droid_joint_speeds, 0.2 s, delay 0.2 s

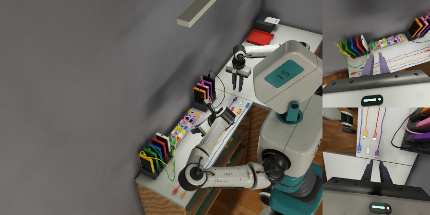R joints 87 66 -86 98 -91 92 -59, 458 -373 69, -1 0 -100, 100 2 -1, 24. L joints 116 46 -89 135 -102 85 81, 438 125 243, 62 -10 -78, -17 -99 -1, 19. Torso joints 352. Base. Camera -141 1035 1544, 44 -53 -72, -83 -55 -11

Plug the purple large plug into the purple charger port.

[-0.01, 0.00, 0.00, -0.01, 0.00, -0.01, -0.01, 0.81, 0.09, -0.17, -0.10, -0.09, 0.04, 0.01, 0.18, 0.85, 0.002, 0.000, 0.000, 0.00]
